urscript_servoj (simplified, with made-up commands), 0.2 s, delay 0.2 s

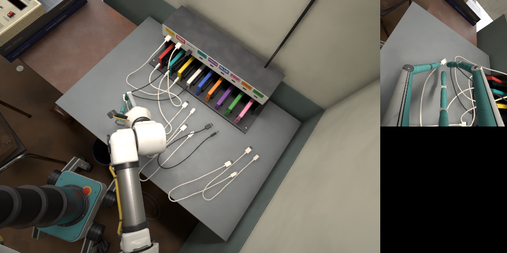R joints -20 45 -6 130 55 -53 52, 442 -204 57, 47 55 -69, 85 -49 19, 20, tips 0 -16 199, 15 8 200, -14 8 200. Torso joints 465. Base. Camera 180 -464 841, 32 3 -95, 33 -94 8
servoj([-0.3516, 0.7856, -0.1107, 2.2708, 0.9538, -0.9203, 0.9071])
rq_move(226)
set_thumb([0.000, -0.016, 0.199])
set_index([0.015, 0.008, 0.200])
set_middle([-0.014, 0.008, 0.200])
set_torso([0.465])
set_base([0.000, 0.000, 0.0000])

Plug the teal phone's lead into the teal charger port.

servoj([-0.3095, 0.7669, -0.1451, 2.2506, 0.9342, -0.9316, 0.9156])
rq_move(238)
set_thumb([0.000, -0.012, 0.198])
set_index([0.010, 0.006, 0.198])
set_middle([-0.009, 0.005, 0.198])
set_base([0.000, 0.000, -0.0001])
